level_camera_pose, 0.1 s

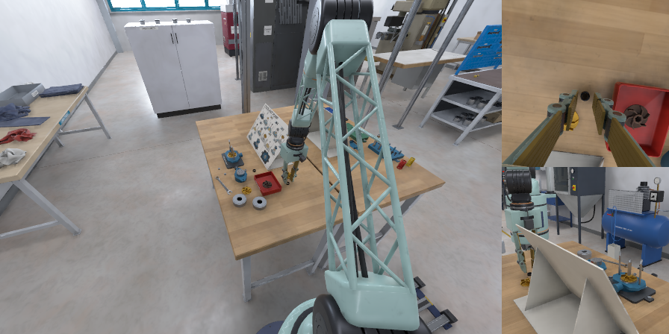R 223 810 809, 0 100 0, -94 0 -34, 32. Camera 858, 0 66 75, 100 0 0
R556703452500600500406500466032

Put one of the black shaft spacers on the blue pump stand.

R556706452
